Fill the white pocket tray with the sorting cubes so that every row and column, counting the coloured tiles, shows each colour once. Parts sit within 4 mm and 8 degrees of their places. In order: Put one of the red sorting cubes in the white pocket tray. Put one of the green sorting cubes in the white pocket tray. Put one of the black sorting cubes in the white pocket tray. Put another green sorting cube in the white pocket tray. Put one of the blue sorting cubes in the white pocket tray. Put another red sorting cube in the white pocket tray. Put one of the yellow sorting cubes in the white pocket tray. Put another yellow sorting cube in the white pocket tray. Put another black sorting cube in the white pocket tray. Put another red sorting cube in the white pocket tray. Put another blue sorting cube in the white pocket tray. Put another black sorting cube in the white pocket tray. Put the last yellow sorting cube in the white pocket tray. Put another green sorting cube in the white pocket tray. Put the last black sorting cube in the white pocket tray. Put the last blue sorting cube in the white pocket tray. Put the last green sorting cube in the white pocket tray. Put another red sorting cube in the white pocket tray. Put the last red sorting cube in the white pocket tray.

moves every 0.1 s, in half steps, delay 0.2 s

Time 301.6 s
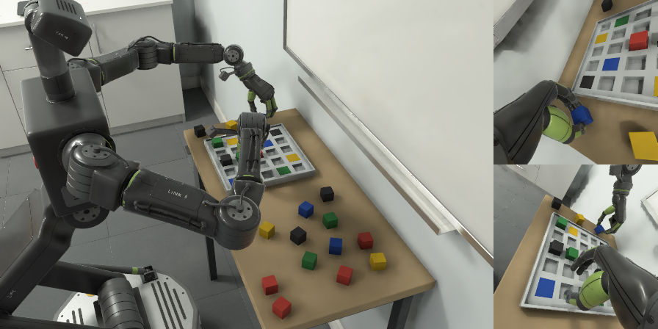C538 R495711520498600501503499600037t515521624i523573626m506573625r490541563l478540557e489674420 L507717601500600499410500544025t515472624i523432625m506432625r491460559l479461553e412664615

R511498405499534502500r500500502 L490472481500480500500
R511500405500534500500l501500501e452476416 L489474478500480500500t501481494r499499499l500499499
R512500408498534499500r500499501e449470419 L488476476500478500500
R510498407498534499500r500499501 L487478473500478500500
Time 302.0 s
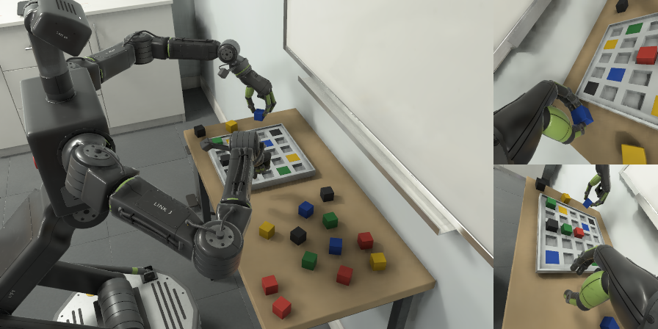C538 R498711499498600501528499596037t515521624i523573626m506573625r490541565l478540559e480670401 L505711597500600499404500530025t515472624i523433625m506432625r490459557l479460552e409660617

R510500407498534499500l500499501 L485486472500478500500r500498499l500499499
R512498408500534500500 L485488472500478500500
R512498408499534502500 L484492470500480500500
R510498407497534501500 L484494470500480500500
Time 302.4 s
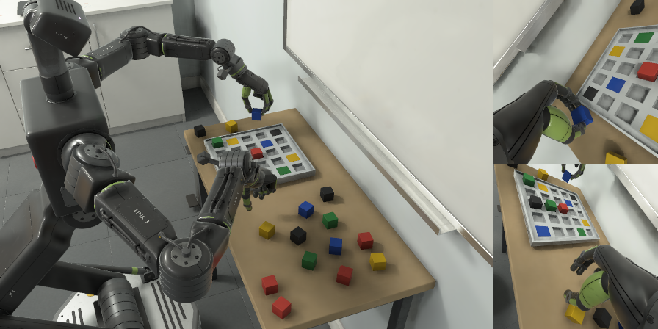C538 R501711479499600501552500585037t515521624i523573626m506573625r490540566l479539560e466663385 L503708591500600500401500513025t515472624i523433625m506432625r490457556l478458551e407657618

R510498407498534499500 L484498470500478500500
R512498408498534499500 L484500470500478500500
R512498408498534499500 L484502470500478500500
R510500407500534500500 L486502471500480500500e510490496
